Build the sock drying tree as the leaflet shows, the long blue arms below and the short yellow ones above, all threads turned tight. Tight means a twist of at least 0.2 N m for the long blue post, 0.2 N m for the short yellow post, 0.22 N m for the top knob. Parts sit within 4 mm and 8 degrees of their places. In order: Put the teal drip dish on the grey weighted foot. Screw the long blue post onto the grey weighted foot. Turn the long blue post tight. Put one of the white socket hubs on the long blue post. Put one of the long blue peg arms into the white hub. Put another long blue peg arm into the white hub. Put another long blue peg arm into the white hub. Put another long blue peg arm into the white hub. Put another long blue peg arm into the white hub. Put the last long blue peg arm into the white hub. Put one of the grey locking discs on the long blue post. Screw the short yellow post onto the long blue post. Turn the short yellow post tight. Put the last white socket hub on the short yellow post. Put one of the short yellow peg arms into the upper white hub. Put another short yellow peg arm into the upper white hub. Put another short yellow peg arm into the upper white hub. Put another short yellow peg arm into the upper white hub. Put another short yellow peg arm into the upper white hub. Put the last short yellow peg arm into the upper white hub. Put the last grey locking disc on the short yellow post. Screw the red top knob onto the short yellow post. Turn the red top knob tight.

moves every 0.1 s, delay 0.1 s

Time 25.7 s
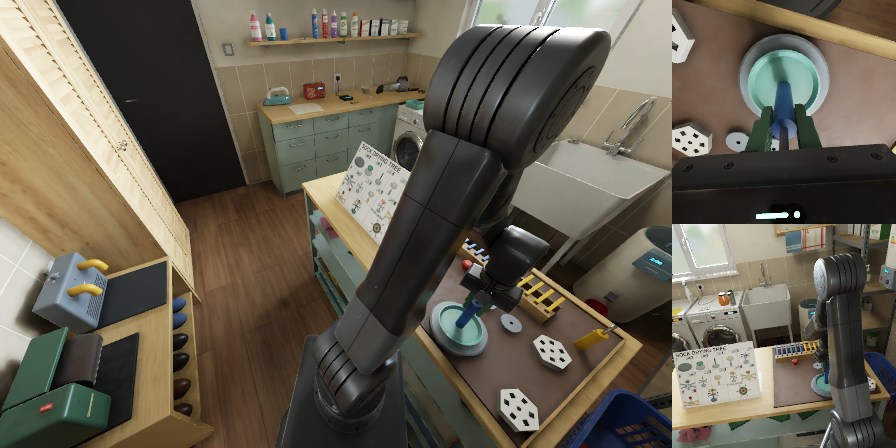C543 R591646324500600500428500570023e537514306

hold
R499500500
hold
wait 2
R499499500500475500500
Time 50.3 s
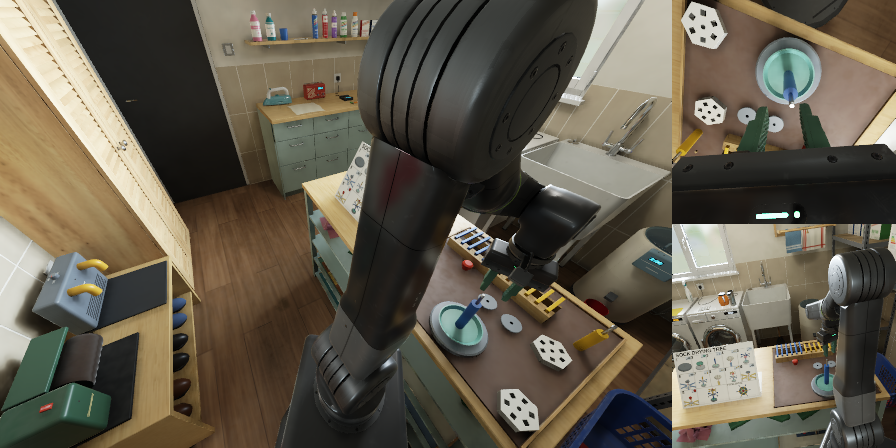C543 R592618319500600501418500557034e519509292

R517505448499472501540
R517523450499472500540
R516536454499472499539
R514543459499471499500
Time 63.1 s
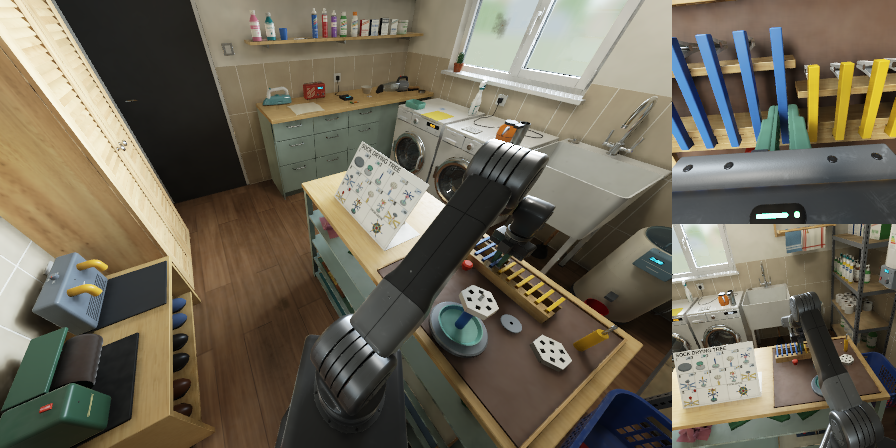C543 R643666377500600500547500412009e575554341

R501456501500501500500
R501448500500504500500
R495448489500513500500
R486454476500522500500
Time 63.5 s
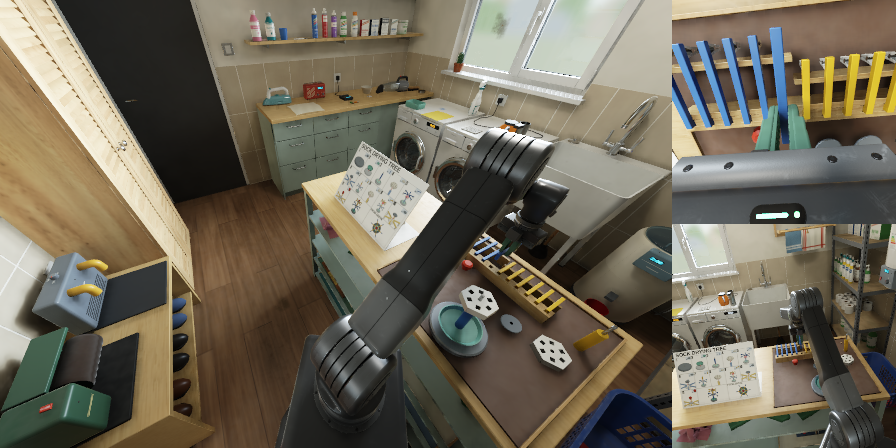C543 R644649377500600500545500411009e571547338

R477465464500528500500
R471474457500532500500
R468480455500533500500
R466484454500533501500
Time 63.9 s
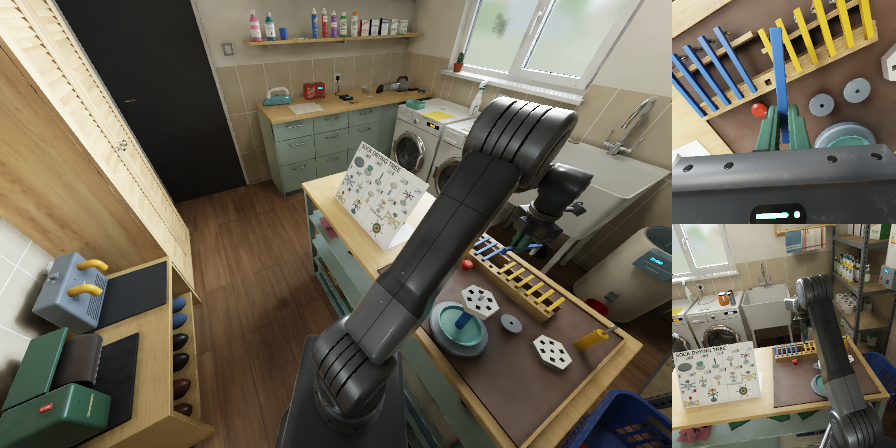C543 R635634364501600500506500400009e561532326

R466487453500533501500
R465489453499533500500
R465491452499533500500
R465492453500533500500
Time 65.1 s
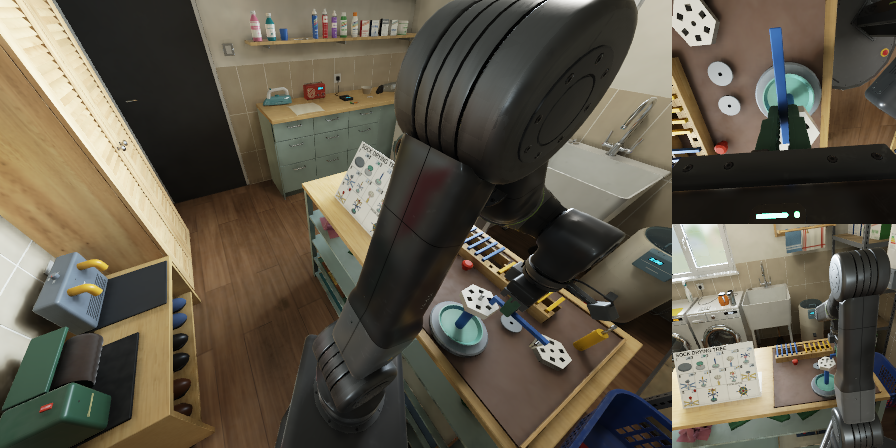C543 R598627312500600500411500454009e528510295

hold
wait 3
R499500501
hold
hold
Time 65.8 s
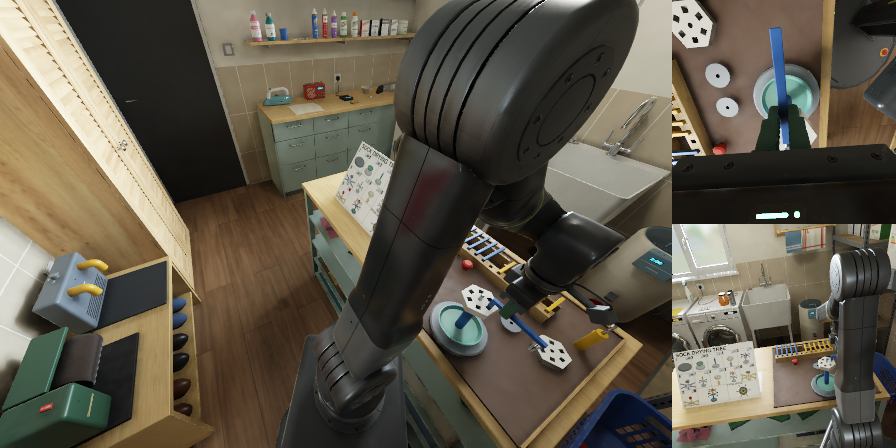C543 R598627312500600500411500454009e527510294

hold
R499501500
hold
R499502500
R499503500
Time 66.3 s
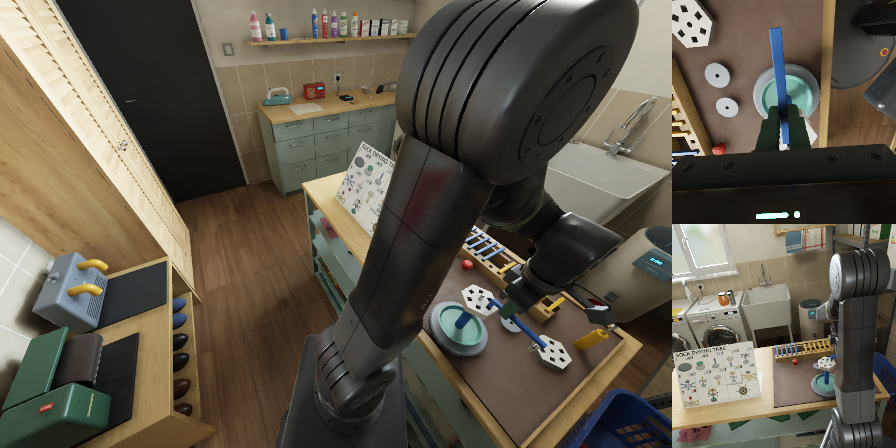C543 R598628312500600500411500454009e528510295

R499506500
R499507500
R499508500
R499509500
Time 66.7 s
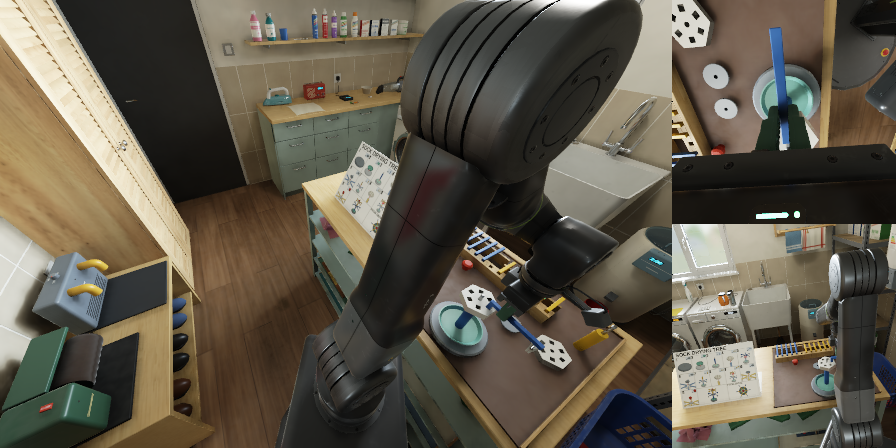C543 R598630312500600500411500454009e529511295

R499508500499499500500
R499506500
hold
hold
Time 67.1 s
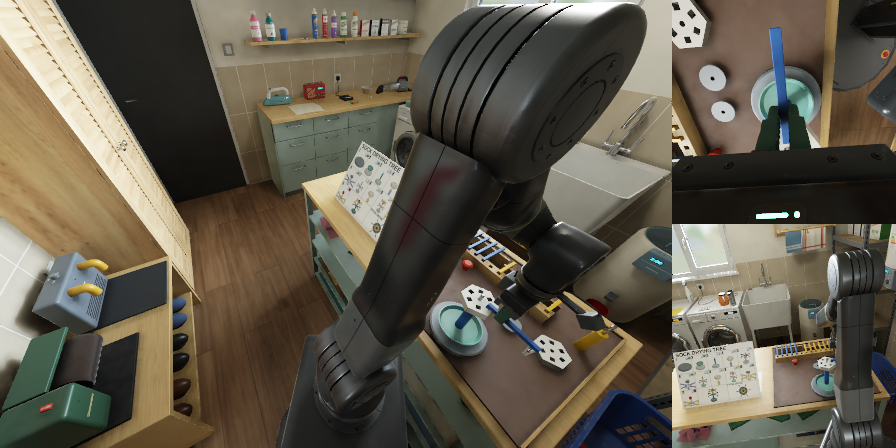C543 R598634312500600500412500453009e532512297

hold
R499500500500500500512
hold
hold
hold
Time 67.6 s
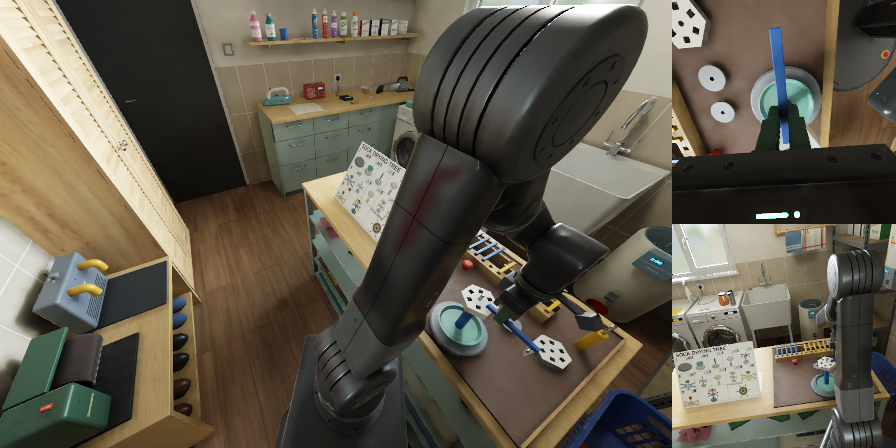C543 R598634312500600500412500453015e532512297

hold
hold
R500492501500499500500
R501479503
R507475514500493500500
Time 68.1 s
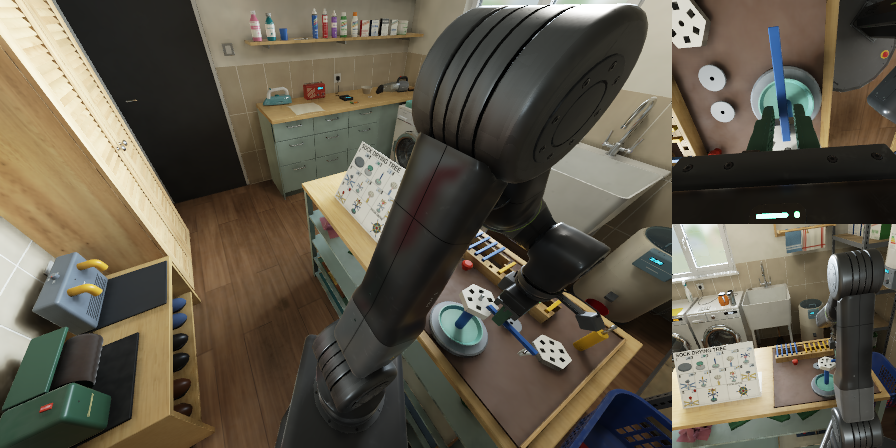C543 R598633312500600500412500452021e531511296

R517481532500484500500
R526494546500476500500
R529507551500470500500
R529515550501467500500
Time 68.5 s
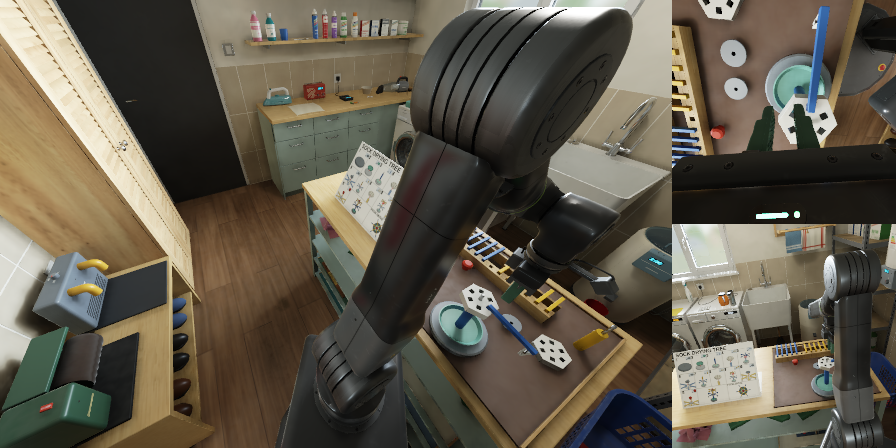C543 R605625324500600500424500435021e534512300

R528519549501467500500
R527522549501467500500
R527524548501466499500
R526525547501466499500
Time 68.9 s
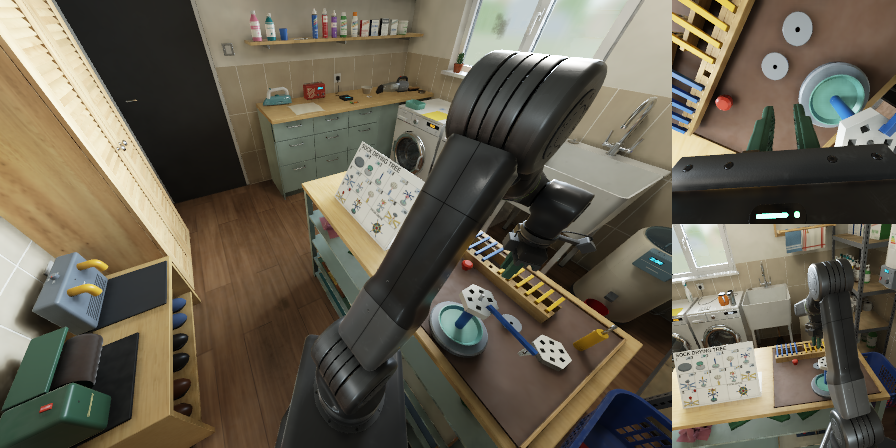C543 R617633346499600500465499406021e549521315

R526526546501467499500
R526528546500467500500
R526529545500467500500
R524529541501472499500
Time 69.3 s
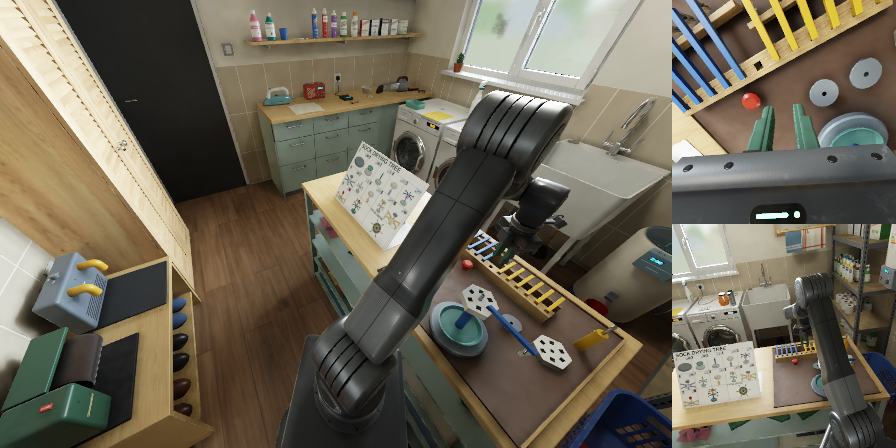C543 R629645366499600499515499401021e561534330

R520526534501480499500
R515522525501488499500
R509517517501495500500
R504511509
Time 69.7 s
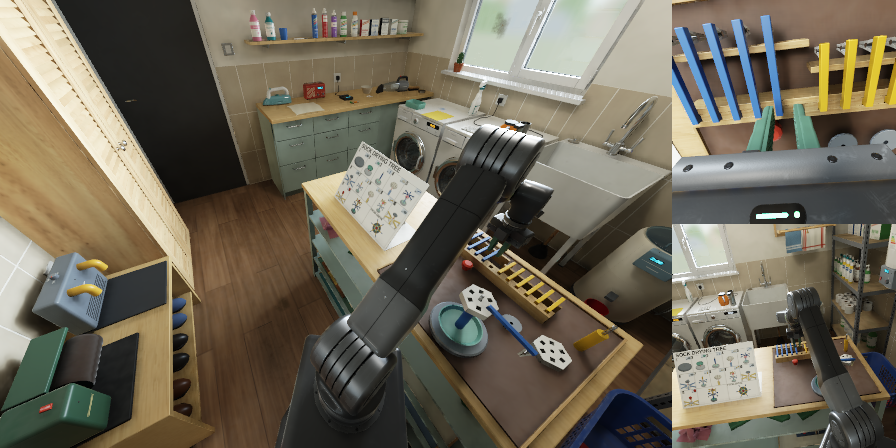C543 R638656381500600499545500411021e570549341

hold
hold
hold
hold
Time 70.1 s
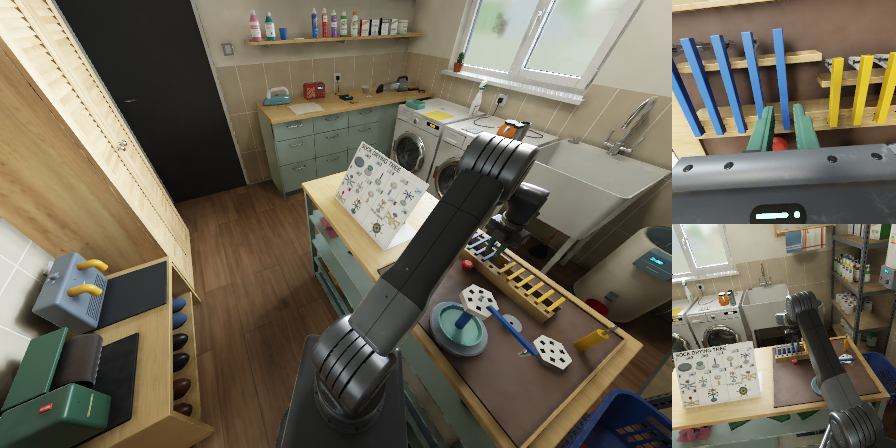C543 R640659384500600500546500411021e572552343

hold
R499499498
hold
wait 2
R499505499500499499500
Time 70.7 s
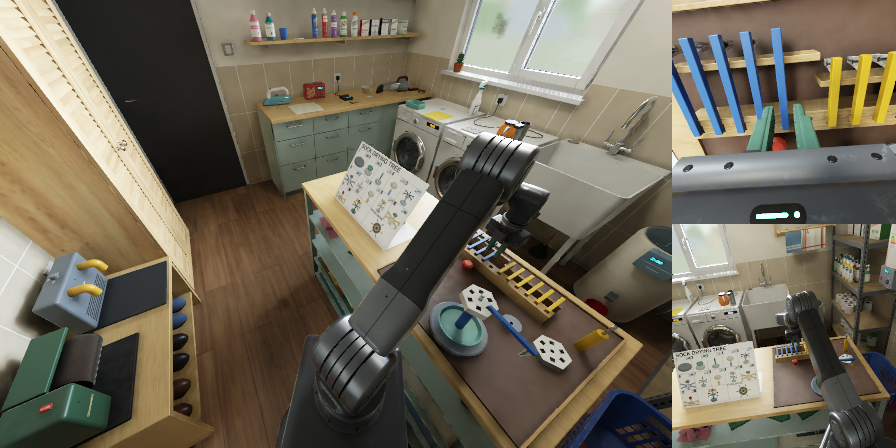C543 R640659384500600500546500411021e572552343

R499511499
R499513500
R499511500
R499507499
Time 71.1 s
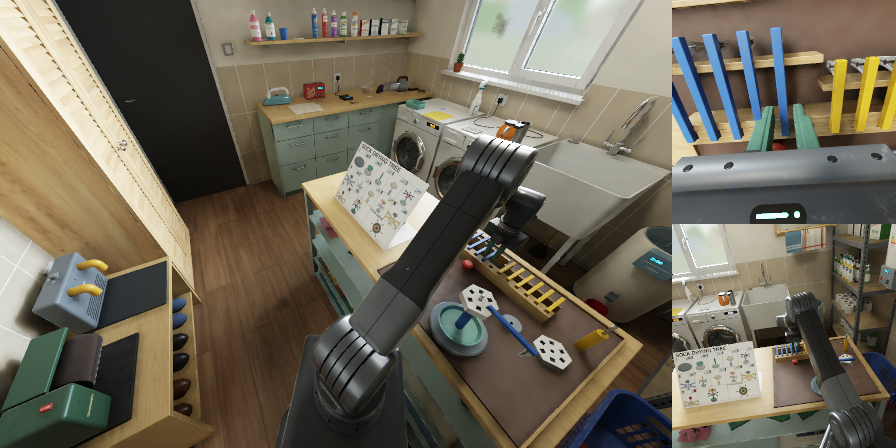C543 R640664384500600500547500412021e572554344

R499504499
hold
R499500499
R499500499500500500479
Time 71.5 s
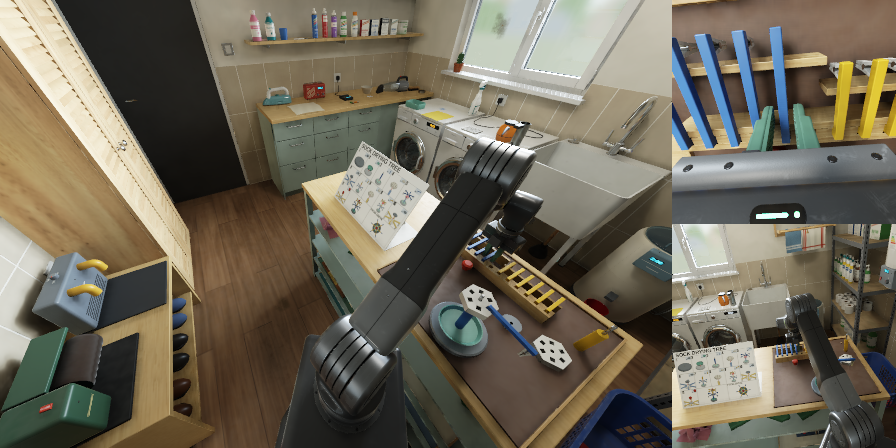C543 R640666384500600500547500412021e573555345

hold
hold
hold
hold
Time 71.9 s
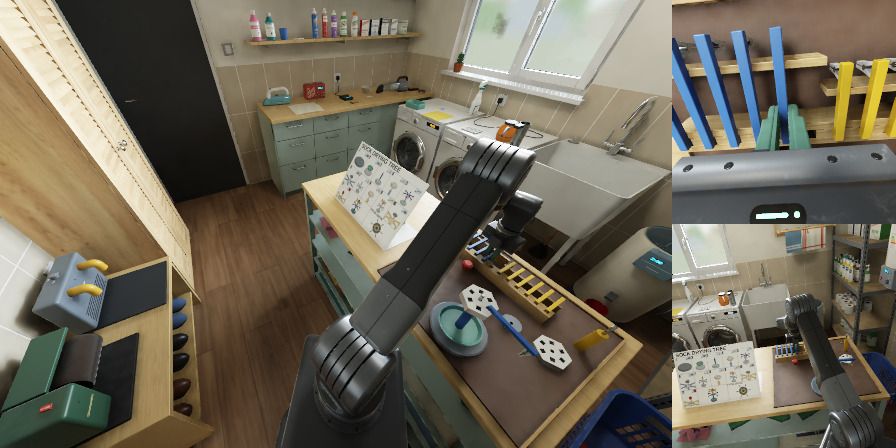C543 R640666384500600500547500412009e573555345

hold
R498485499
R498470499
R495457496500499500500
R489452491500495500500
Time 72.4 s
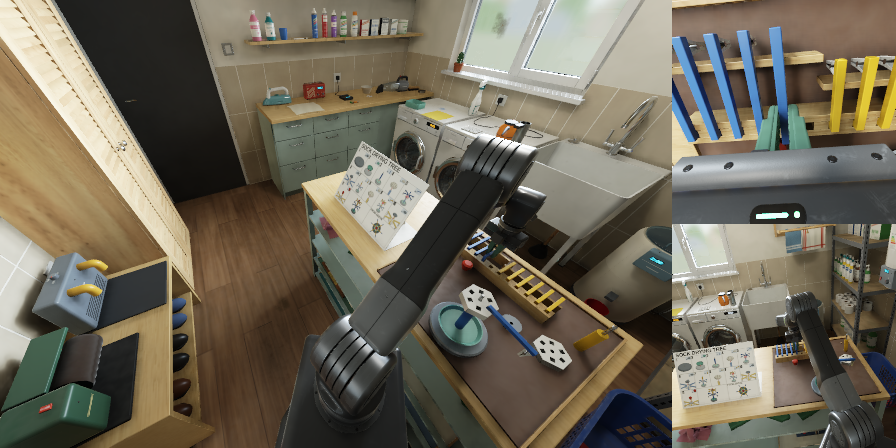C543 R639660384500600500547500412009e571552343

R477456480500484500500
R465465470500473500500
R460472466500466500500
R459475465500462501500
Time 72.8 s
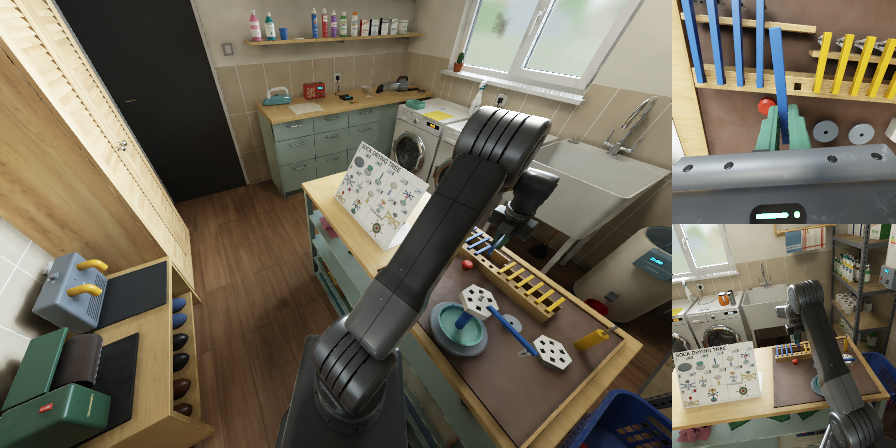C543 R630642376501600500566500425009e561537334

R458477464499461501500
R457478463499461500500
R456479463499461500500
R457481462500461500500
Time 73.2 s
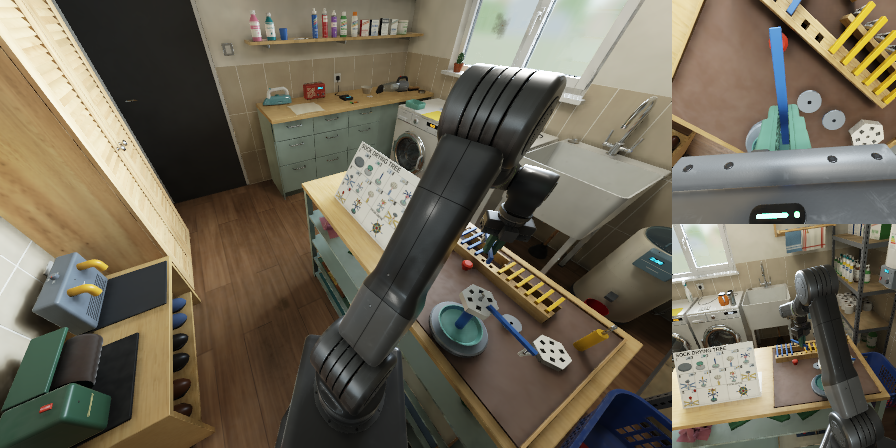C543 R613632361500600500596500473009e546522321

R457484462500461500500
R457487463499463500500
R461492467499471501500
R467498473499480501500
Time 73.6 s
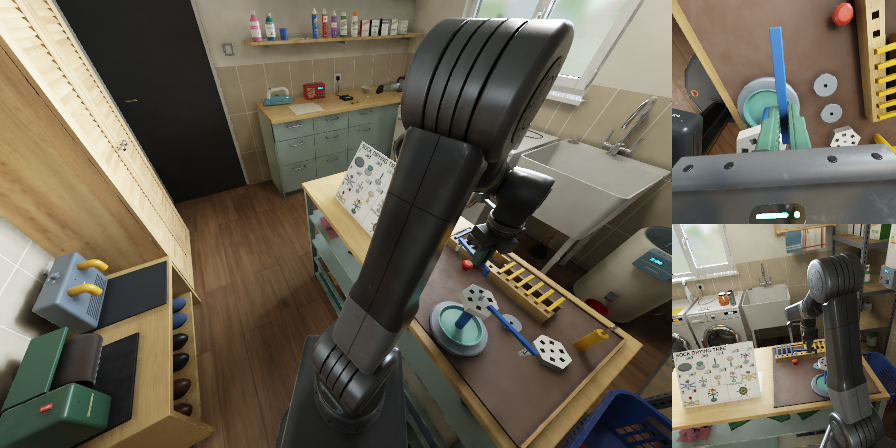C543 R595625345501600501595499530009e530512305

R478506482500489500500
R488510490500496500500
R495508496
R498503499
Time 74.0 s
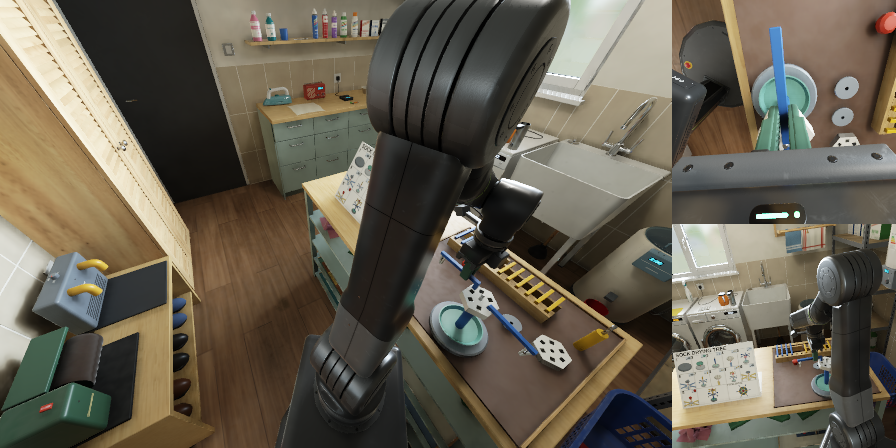C543 R585627336500600500588499548009e523510299

hold
hold
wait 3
R500500501
hold
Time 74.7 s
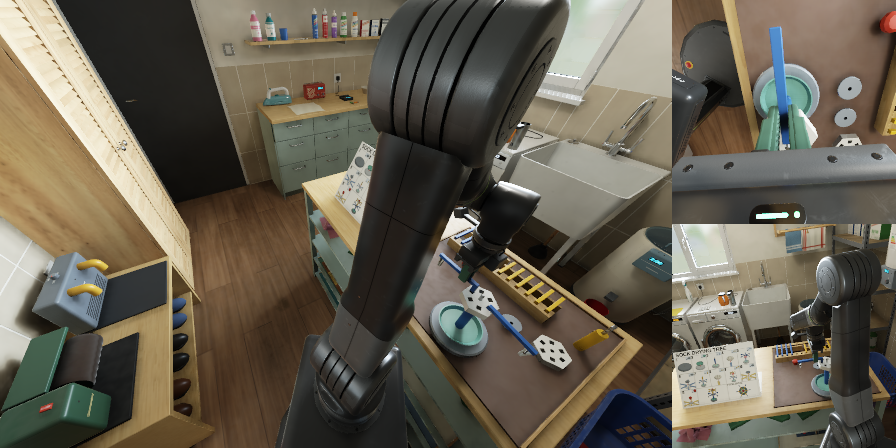C543 R584628336500600500588500548009e523510299

hold
hold
R499498499500499500500
R499496499
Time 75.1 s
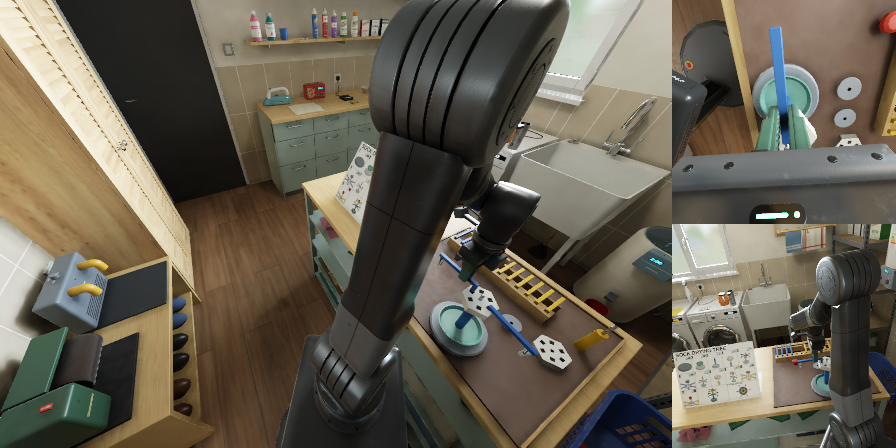C543 R584628336500600500588500548009e523510299

hold
hold
hold
hold
R500501499
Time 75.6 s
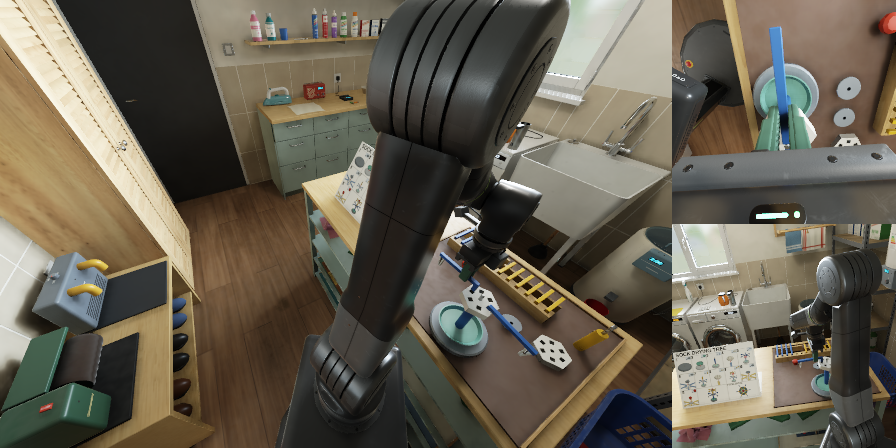C543 R584627336500600500587500549009e523510299

R500502499
R499504500
R499505500
R499507500
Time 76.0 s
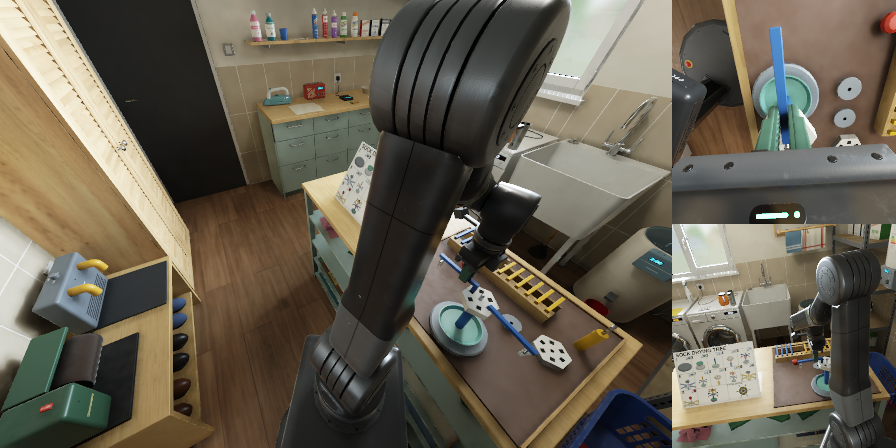C543 R584628336500600500587500549009e523510299

R499508500
R500508500500501500500
R500507500
R500506500500501500500
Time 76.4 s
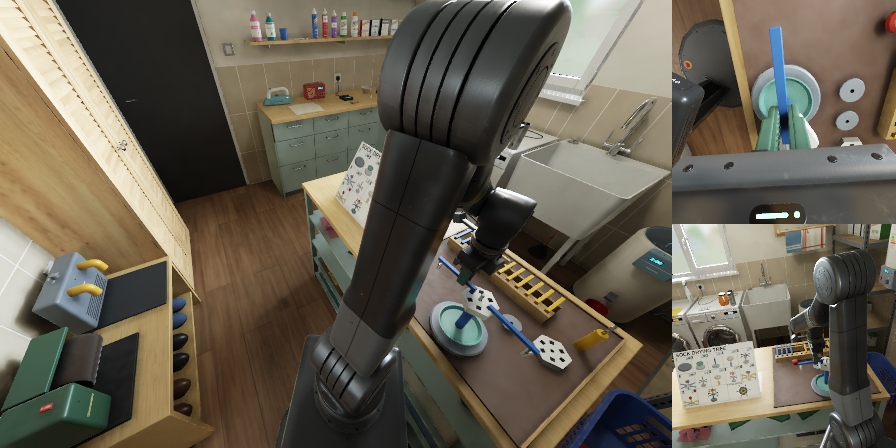C543 R585632336500600500588500548009e525511301

hold
R499501500
hold
hold
R499499500500500500512
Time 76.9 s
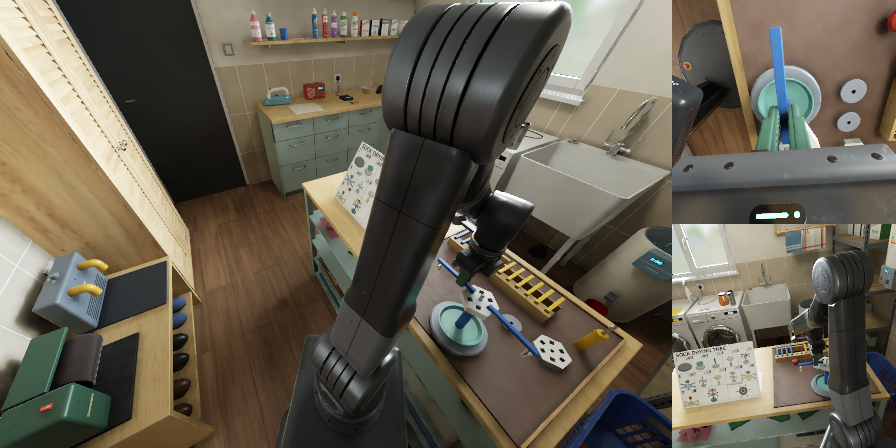C543 R584633336500600500588500548009e526511302

hold
hold
hold
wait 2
R500498500
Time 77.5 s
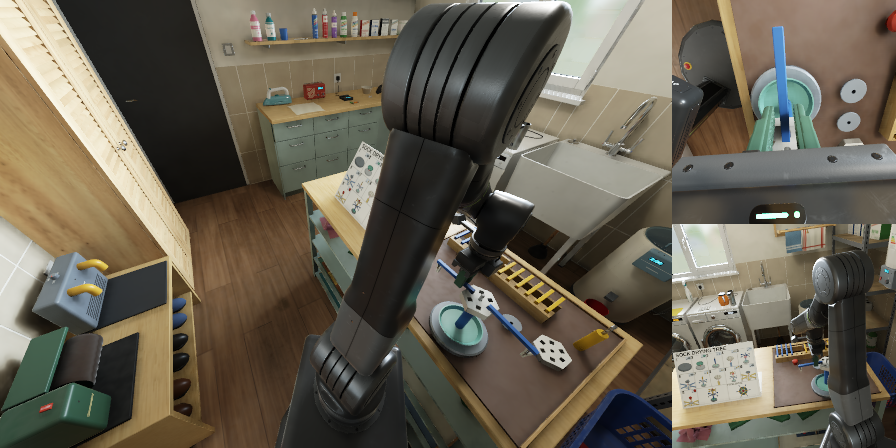C543 R584633336500600500588500548021e526511302

R501485501500501500500
R505473506500505500500
R519478521500515500500
R534492536500526500500
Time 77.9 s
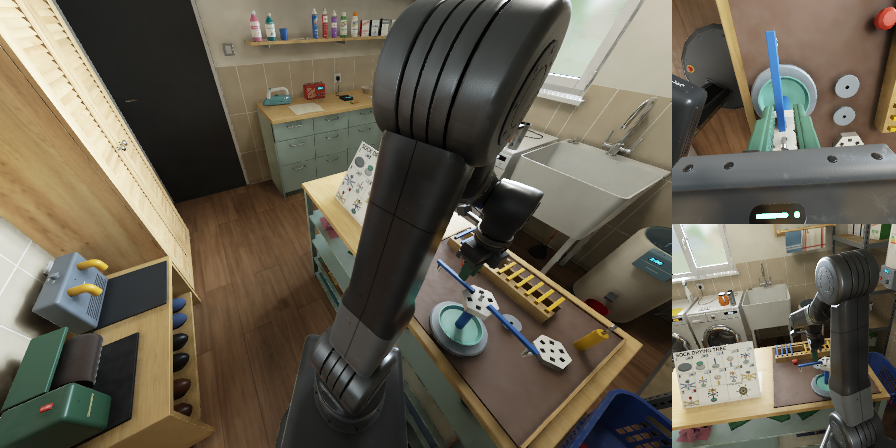C543 R587626339500600500591500542021e524510300

R541507544500533500500
R541517545500537500500
R540523543500539500500
R539527541500539499500
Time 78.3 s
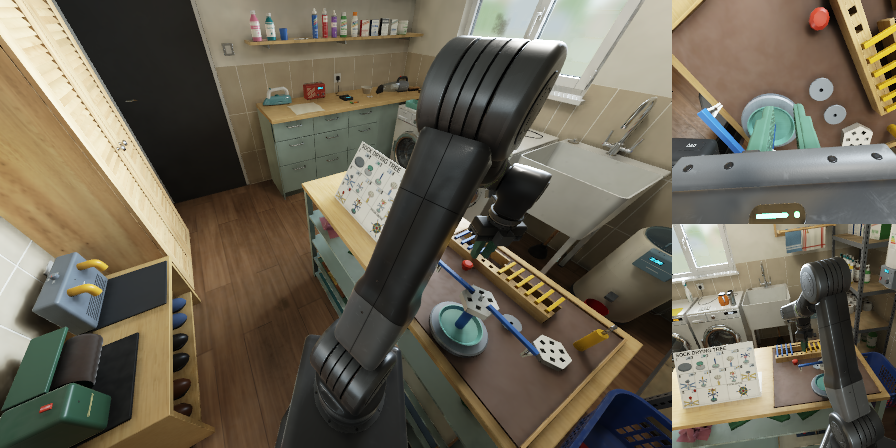C543 R604630357499600500600501492021e538517314

R538529541500538499500
R538530541501538499500
R537531539501539499500
R535532537501537499500
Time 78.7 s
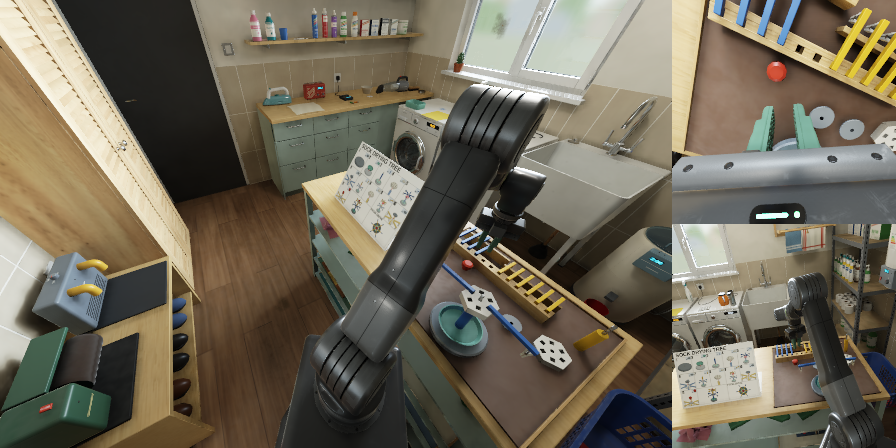C543 R621643375500600499579500439021e554531331

R531532533501530499500
R526529528501522499500
R518523519501512500500
R511516511501504500500
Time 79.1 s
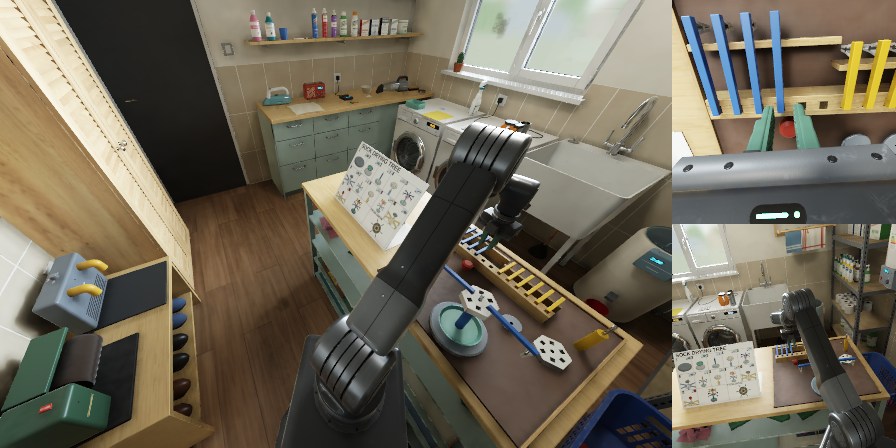C543 R634656389500600500548500412021e566548344

R505508504
R500502501500500499500
hold
hold
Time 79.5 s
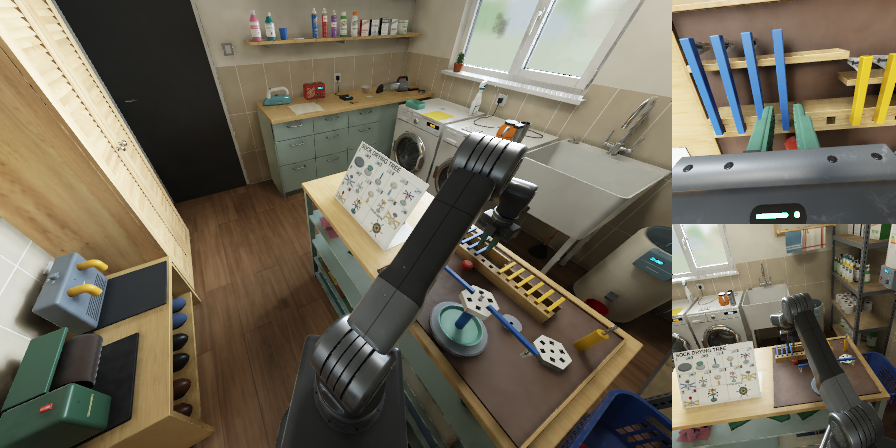C543 R636659391500600500547500412021e569553347

hold
hold
R499498498
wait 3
R499506499
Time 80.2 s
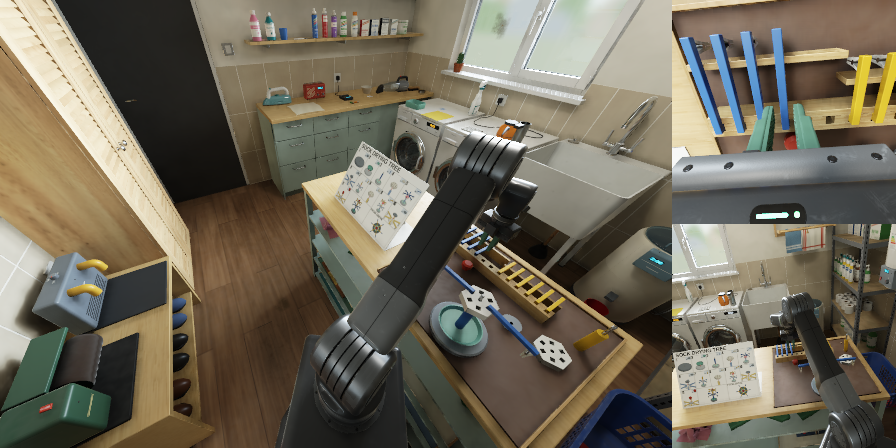C543 R636659391500600500547500412021e569553346

R499512499
R499513499
R499510500
R499507499
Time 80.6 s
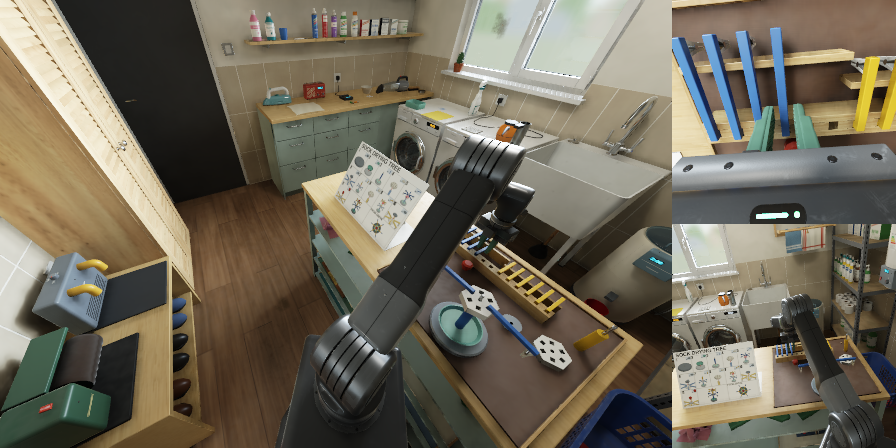C543 R636663390500600500547500412021e570555347

R499504499
R499501499
R499500500
R499499500500500500479
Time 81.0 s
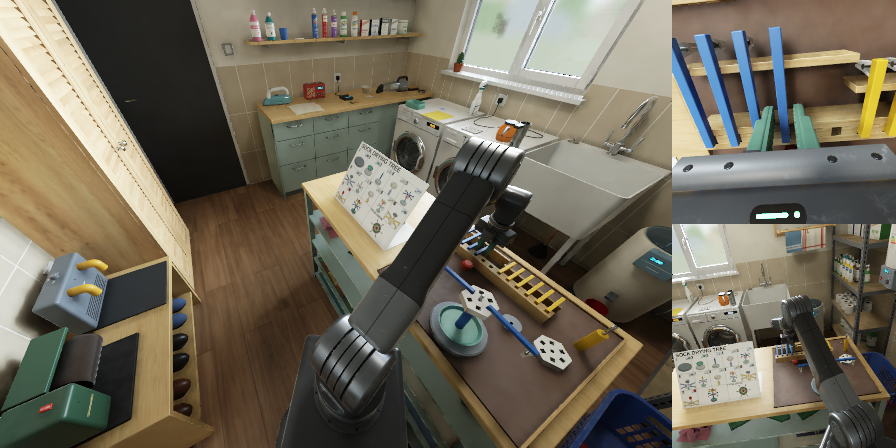C543 R636666391500600500547500412021e571556348

R499499499
hold
hold
hold
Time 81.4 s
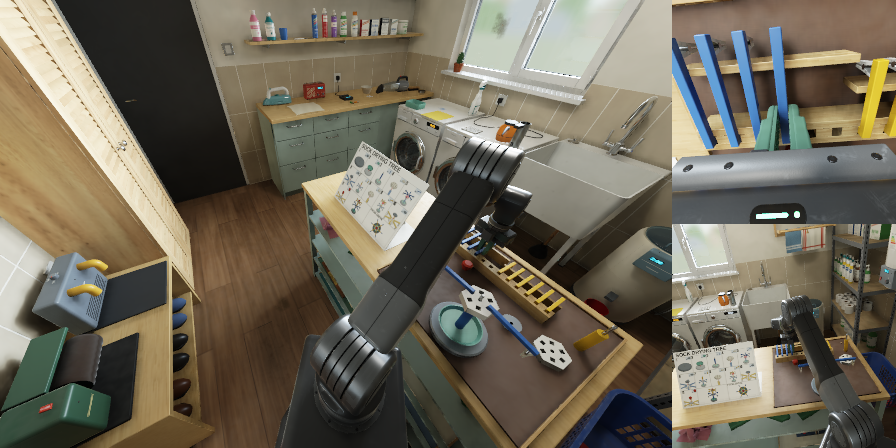C543 R636666391500600500547500412009e571556348

hold
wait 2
R499485499
R498468499
R498452499501498500500
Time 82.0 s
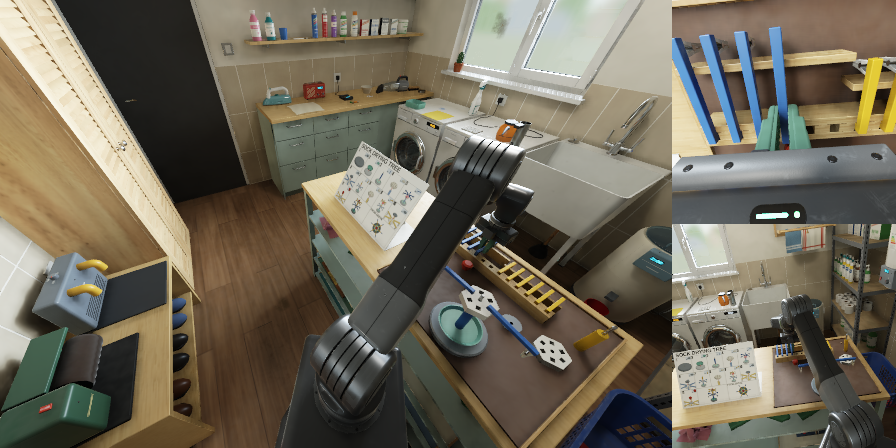C543 R636662390500600500547500412009e570555347

R497444497500495500500
R492441491500485500500
R486443485500474500500
R480446478500465500500
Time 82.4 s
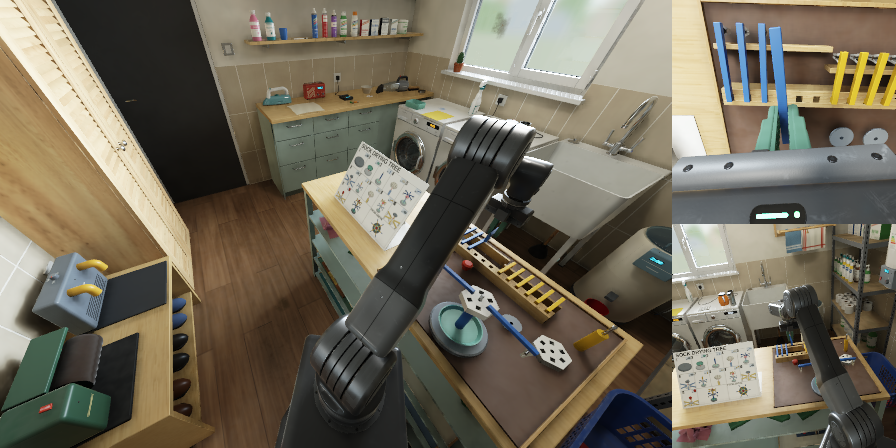C543 R634638388500600501561500421009e564544341

R475451472499460500500
R471457467499458500500
R468462464500457500500
R465467461500457500500
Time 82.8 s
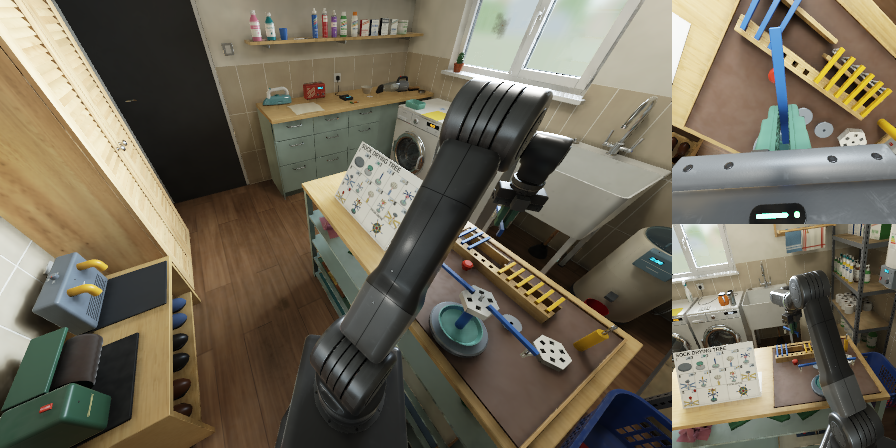C543 R623618376501600500595500469009e552529329

R463472459499457500500
R462477458499457500500
R461481457499458501500
R459487455499458501500
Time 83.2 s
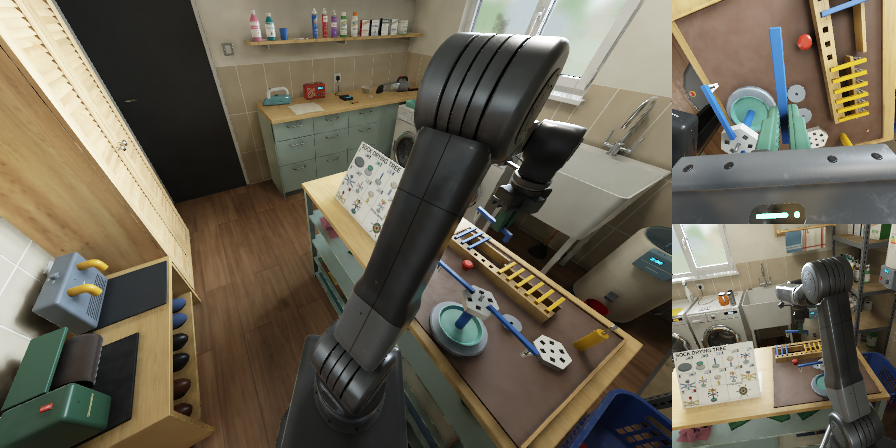C543 R608607358501600500594499533009e537516313

R458493454500457500500
R459501454500457500500
R460510456499457500500
R463521460499459500500
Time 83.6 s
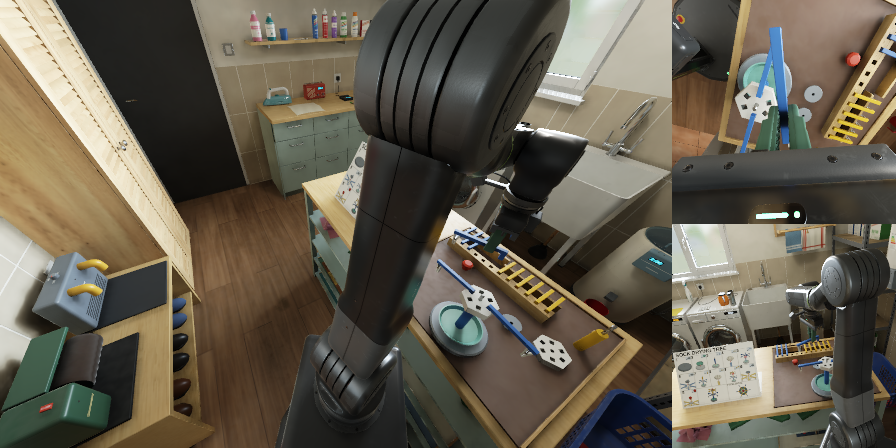C543 R590605339500600501555499583009e520509296

R468531465500462500500
R477537475500472501500
R486538485500483500500
R494531493500492500500
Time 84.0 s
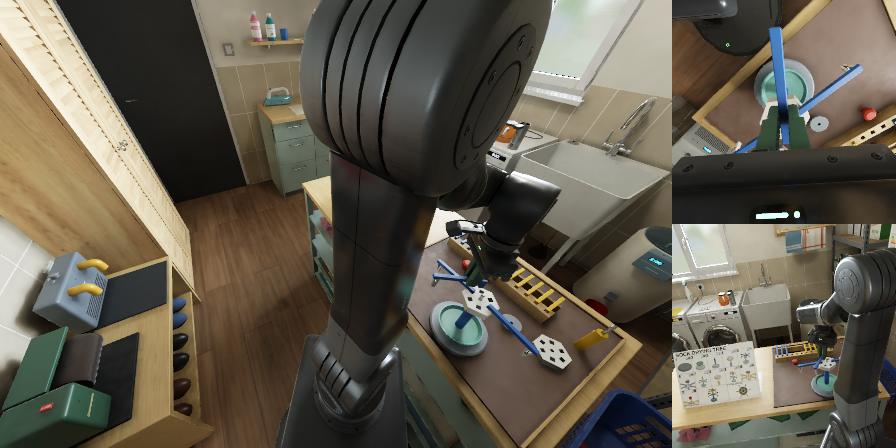C543 R578619326500600500509500600009e512508288

R497521497
R498511499
R499503500
hold
